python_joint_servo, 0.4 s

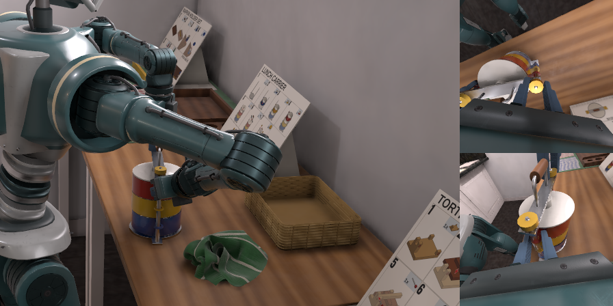R joints 83 68 -124 135 -58 10 109, 274 -77 987, 6 87 -50, 100 -6 2, 21. L joints 87 29 -89 121 88 -92 -141, 343 66 1041, 1 2 -100, 80 61 1, 27. Torso joints 483. Base. Camera -531 -1379 1668, 57 74 -35, 81 -58 8
right.servo_j([1.440, 1.189, -2.168, 2.350, -1.019, 0.181, 1.898])
right.gripper.move(0.021)
left.servo_j([1.526, 0.508, -1.557, 2.108, 1.527, -1.599, -2.461])
left.gripper.move(0.027)
torso.move(0.483)
base.move(0.000, 0.000, 0.000)

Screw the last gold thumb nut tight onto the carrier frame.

right.servo_j([1.434, 1.178, -2.160, 2.341, -1.015, 0.192, 1.892])
right.gripper.move(0.012)
left.servo_j([1.533, 0.508, -1.568, 2.113, 1.527, -1.578, -2.828])
left.gripper.move(0.014)
torso.move(0.484)
